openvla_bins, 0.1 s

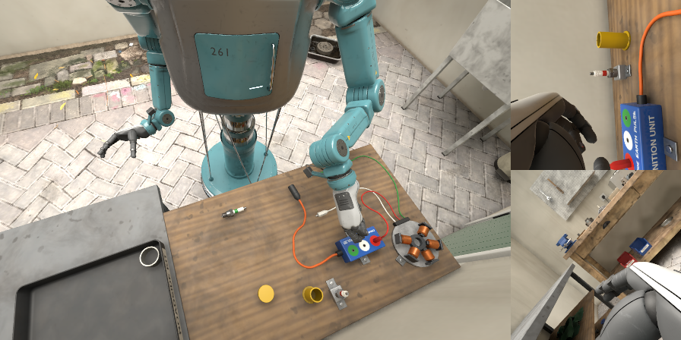R -487 -57 818, -9 87 -49, -100 -7 6, 96, tips 15 -12 123, 21 106 124, 4 106 125. L 274 142 597, 66 48 58, 13 -83 54, 12, tips 17 -28 107, 17 -66 108, 6 -44 73. Base. Camera 1460, 5 -47 -88

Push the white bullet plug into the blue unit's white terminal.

128 128 128 128 128 128 255 128 128 128 128 128 128 128 128 128 127 124 129 127 109 132 33 128 128 128 128 128 128 128 128 128 128 128 128
